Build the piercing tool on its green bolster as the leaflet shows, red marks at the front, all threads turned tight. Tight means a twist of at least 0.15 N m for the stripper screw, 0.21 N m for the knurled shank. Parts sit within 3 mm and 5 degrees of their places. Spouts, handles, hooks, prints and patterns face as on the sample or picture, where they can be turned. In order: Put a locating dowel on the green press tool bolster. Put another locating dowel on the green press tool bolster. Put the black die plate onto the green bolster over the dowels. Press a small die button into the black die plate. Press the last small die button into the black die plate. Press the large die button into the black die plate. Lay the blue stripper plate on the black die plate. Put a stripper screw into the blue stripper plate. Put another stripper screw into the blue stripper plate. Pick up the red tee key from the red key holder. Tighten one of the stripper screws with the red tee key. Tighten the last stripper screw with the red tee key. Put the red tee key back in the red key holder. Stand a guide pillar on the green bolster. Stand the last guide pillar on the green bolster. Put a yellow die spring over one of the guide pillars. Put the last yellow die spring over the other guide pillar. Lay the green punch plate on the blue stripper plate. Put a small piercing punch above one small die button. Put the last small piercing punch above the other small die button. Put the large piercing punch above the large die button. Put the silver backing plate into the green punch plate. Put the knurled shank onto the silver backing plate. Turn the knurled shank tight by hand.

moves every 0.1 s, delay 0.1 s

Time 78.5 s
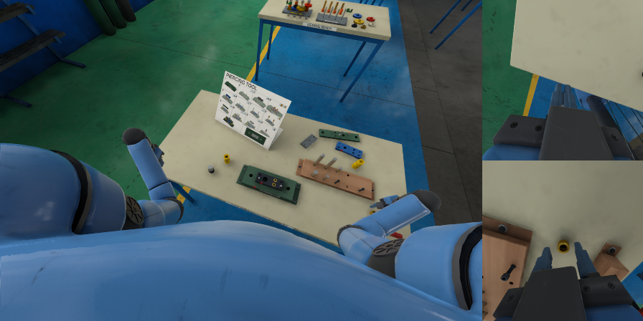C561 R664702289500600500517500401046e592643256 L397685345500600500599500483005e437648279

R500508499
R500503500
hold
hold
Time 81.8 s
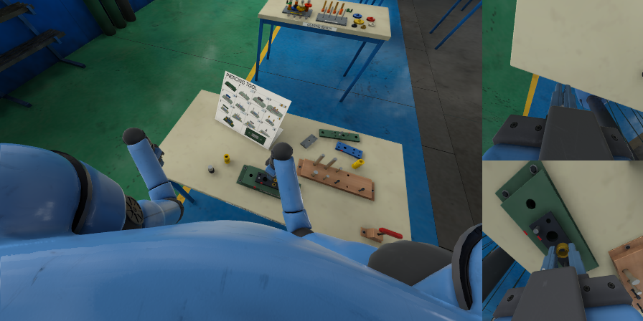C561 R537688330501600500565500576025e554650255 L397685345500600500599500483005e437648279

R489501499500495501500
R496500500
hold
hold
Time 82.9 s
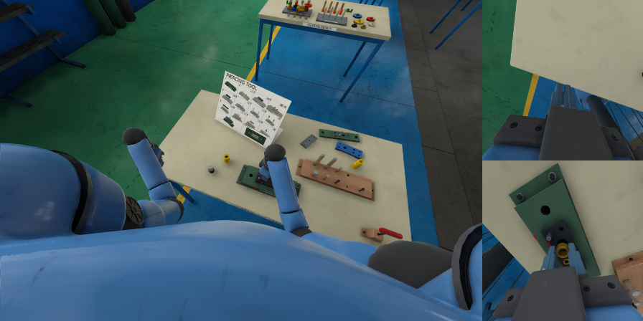C561 R532690330500600500559500581025e552650255 L397685345500600500599500483005e437648279

R500512499
R500511499
R500510500
R500511500
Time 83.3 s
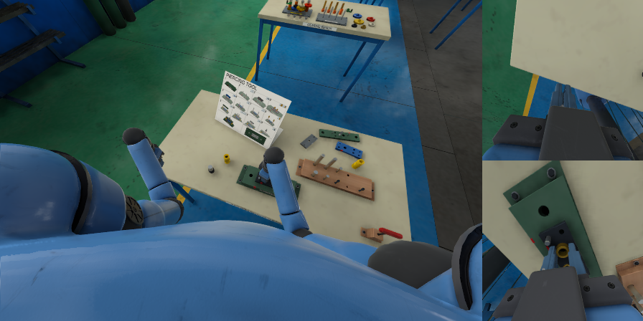C561 R532694330500600500559500581025e553650254 L397685345500600500599500483005e437648279

R500511500
hold
R501510500
hold
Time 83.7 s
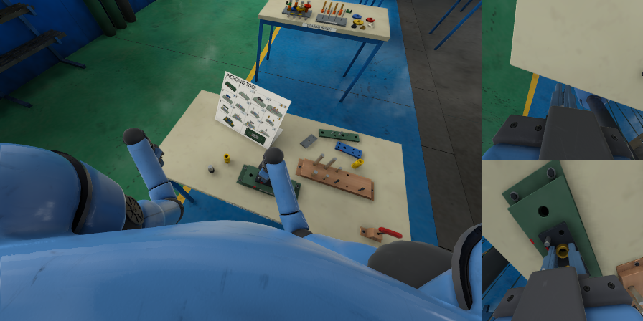C561 R532695331500600501559500581025e553650255 L397685345500600500599500483005e437648280

R501509499500500500510
R501506500
R501504500499500500500
R500502500
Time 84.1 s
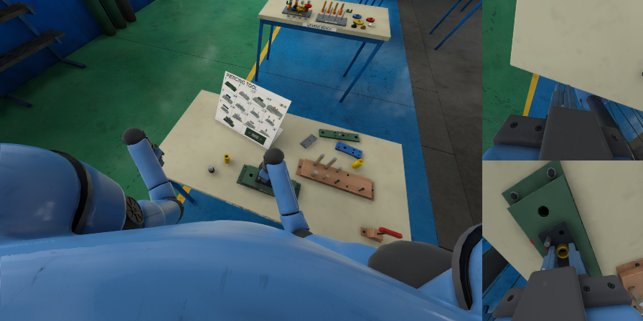C561 R532695330500600501559500581025e553650254 L397685345500600500599500483005e437648279

R500498500
hold
hold
hold
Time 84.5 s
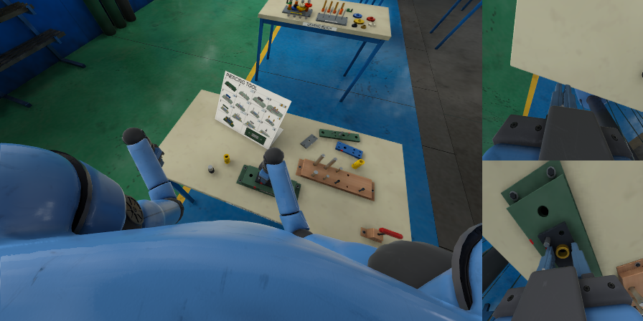C562 R532695330500600500559500581035e553650253 L397685345500600500599500483005e437648279

hold
R500493500
R500488500500500500473
R500490500
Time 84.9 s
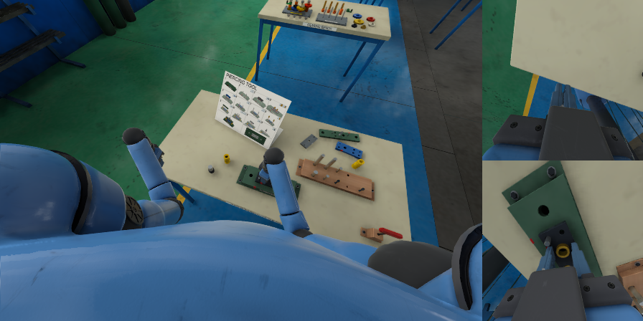C561 R532694330500600500559500581035e553650254 L397685345500600500599500483005e437648279

R500495500
hold
R500501500
R500505500
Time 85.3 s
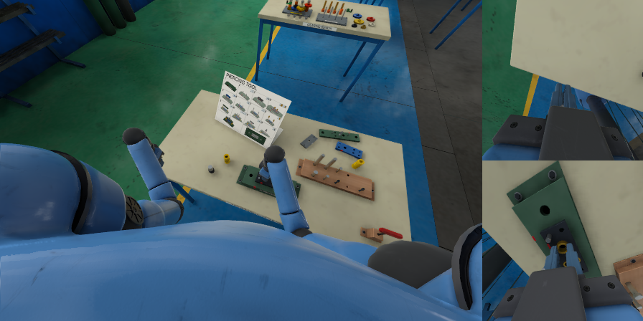C561 R532692330500600500559500581010e553650254 L397685345500600500599500483005e437648279

R500509500
R500512499
R500515499
R500519500
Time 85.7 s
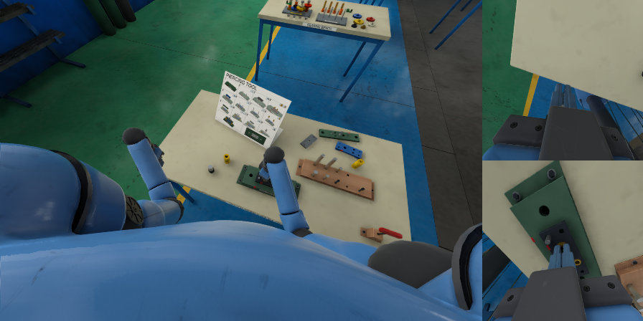C561 R532693330500600500559500581005e553650255 L397685345500600500599500483005e437648279

R500520500
R500518500
R500515500
hold
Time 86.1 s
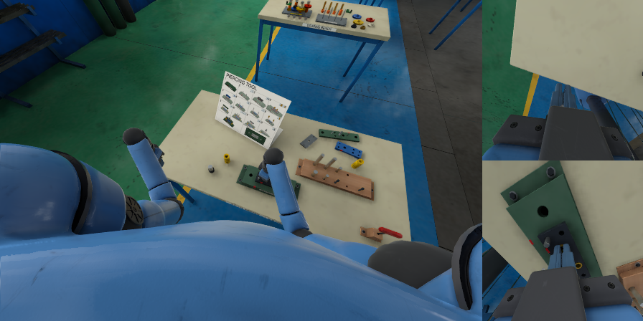C561 R532696331500600501559500581005e553650255 L397685345500600500599500483005e437648280

hold
R500514500
hold
R500512500
R500503500
R503491500
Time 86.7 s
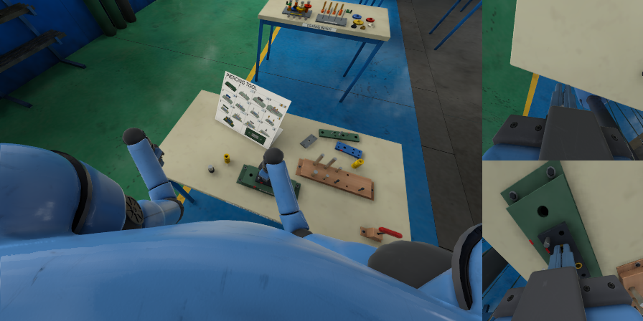C561 R532696331500600501559500581005e553650255 L397685345500600500599500483005e437648280

R516480503500501500500
R532476506500502500500
R544486507500502500500
R552497509500503500500
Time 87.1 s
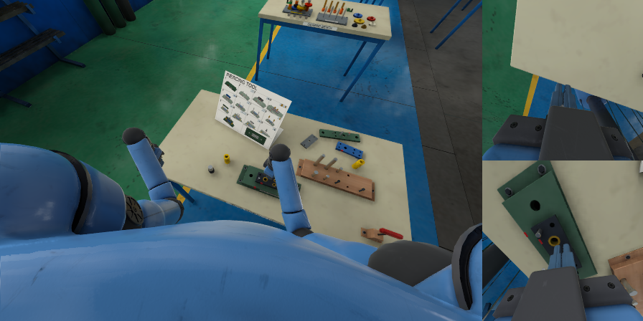C562 R540689331500600500560500580005e554650255 L397685345500600500599500483005e437648278

R555505511500503500500
R553508512500503499500
R549510511500503499500
R544509509500503499500
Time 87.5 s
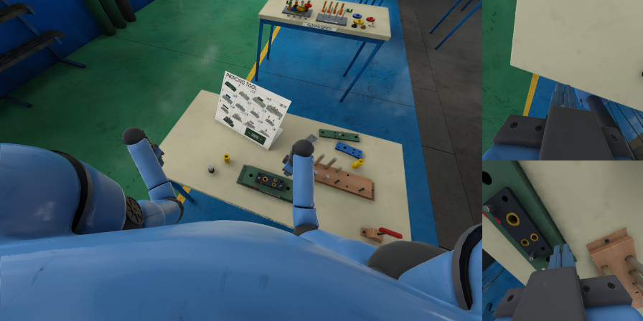C561 R562690336499600500564501577005e558649258 L397685345500600500599500483005e437648279

R531506506
R519504503501501499500
R509502501
hold
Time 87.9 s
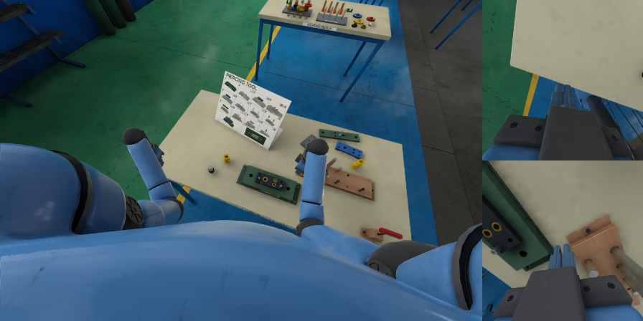C562 R577693339499600500566500575005e561649262 L397685345500600500599500483005e437648279

hold
hold
hold
B500500501
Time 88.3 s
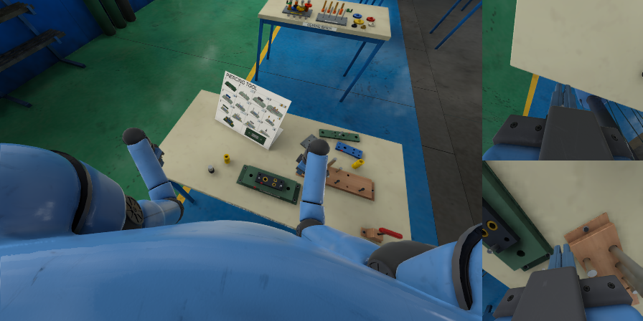C562 R577693339500600500566500575005e561649262 L397685345500600500599500483005e437648279

R500500500 B499495507
B497485518
B495474531
B493465542
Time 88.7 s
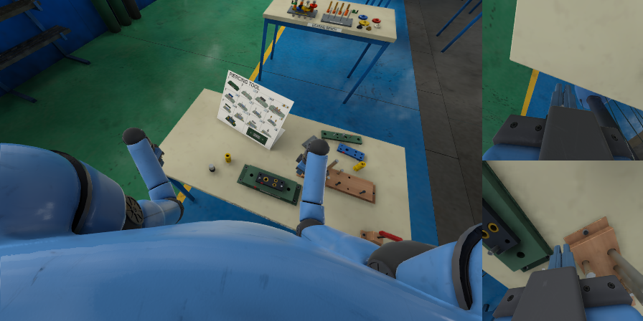C562 R578693338500600500566500575005e562649261 L398686344500600500599500483005e438648279

B492458551
B492453556
B492450560
B492450561
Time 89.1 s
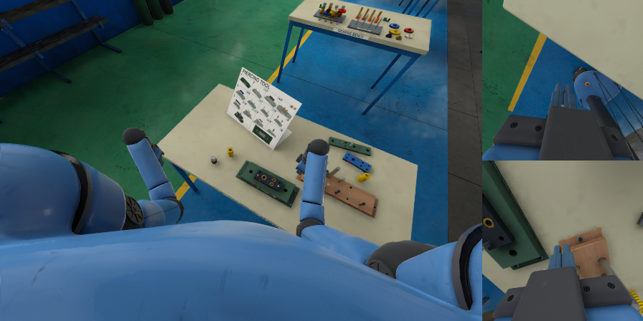C561 R577693339500600500566500575005e559649262 L397685345500600500599500483005e435648282

B493452559
B493457553
B494464545
B495472535
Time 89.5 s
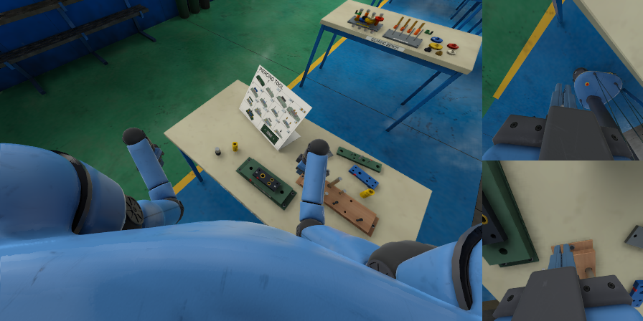C561 R577693339500600500566500575005e559649262 L397685345500600500599500483005e435648281

B496482523
B498492511
hold
hold
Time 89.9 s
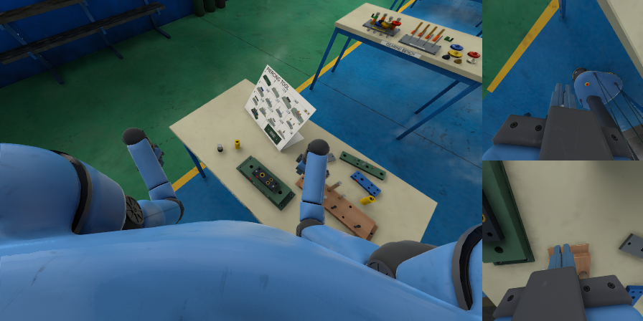C561 R577693339500600500566500575005e560649262 L397685345500600500599500483005e436648279

hold
hold
hold
hold
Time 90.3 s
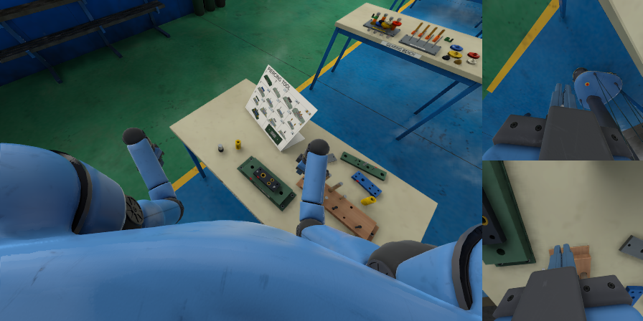C562 R577693339500600500566500575005e561649261 L397685345500600500599500483005e437648279

R500500500
hold
hold
R507499503500500500540
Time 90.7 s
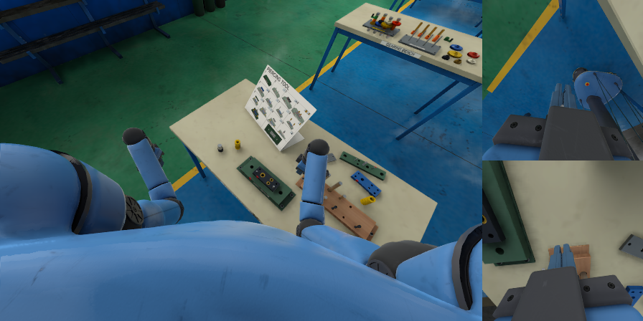C561 R577694339500600500566500575005e561649262 L397685345500600500599500483005e437648279

R517498507500501500540
R531496512500502500540
R544495516500503500540
R553495517500504500540
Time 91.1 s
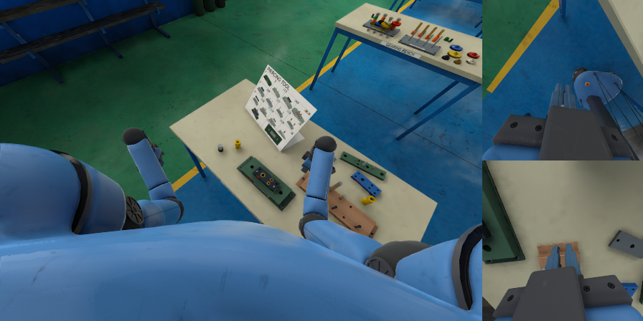C561 R587692343500600500567500574021e564647266 L397685345500600500599500483005e437648279

R557496514500504500540
R559498509500504500533
R561499504500505499500
R561501498500505499500
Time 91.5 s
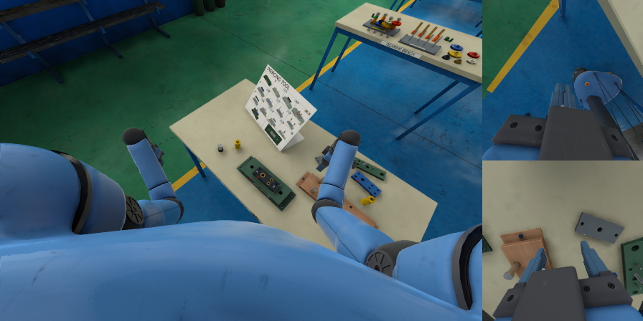C562 R612691348499600500572501569075e575642277 L397685345500600500599500483005e437648279

R561503493500504499500
R559505488500504499500
R558506483500504499500
R555508477501504500500
